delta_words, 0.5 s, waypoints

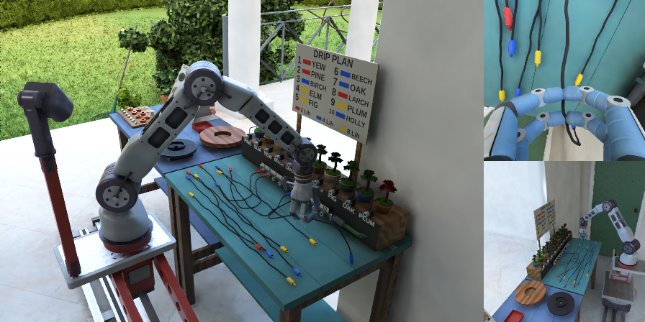R 218 798 1123, 10 99 -8, 62 0 78, 0, tips 18 -7 130, 18 4 131, -18 9 131, -18 -6 132. Base. Camera 915, 0 46 89, 100 0 0

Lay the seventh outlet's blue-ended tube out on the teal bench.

R left 52 down 69 away 31 tipaway 4 ccw 2 tipleft 5t500510494i500484488m500482489r500519487 B500500500
